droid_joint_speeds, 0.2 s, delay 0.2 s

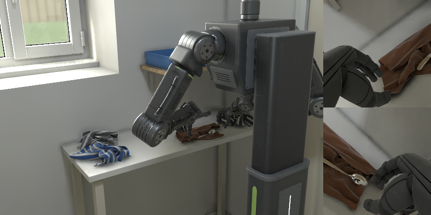R joints -26 27 -27 128 -28 -53 50, 352 -158 862, 27 -1 -96, 96 -3 27, 26, tips 12 20 104, 20 59 105, 5 59 105, -8 34 55, -18 33 50. L joints 7 37 -62 122 -20 -58 74, 367 42 862, 20 -24 -95, -96 14 -24, 26, tips 12 -20 104, 18 -59 105, 4 -59 105, -11 -59 102, -24 -60 92. Torso joints 823. Base. Camera -828 902 1420, 82 -50 -29, -53 -85 -3

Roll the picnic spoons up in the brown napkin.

[0.22, -0.02, -0.13, -0.22, 0.29, -0.21, -0.08, 0.72, 0.000, 0.000, 0.000, 0.000, 0.000, 0.000, 0.000, 0.000, 0.000, 0.000, 0.000, 0.000, 0.000, 0.000, 0.000, 0.11, -0.32, -0.02, -0.34, 0.15, -0.31, -0.08, 0.72, 0.002, -0.015, -0.003, 0.000, 0.005, 0.000, 0.000, 0.005, 0.000, 0.000, 0.000, 0.000, 0.000, 0.000, 0.000, 0.003, 0.000, 0.000, 0.00]
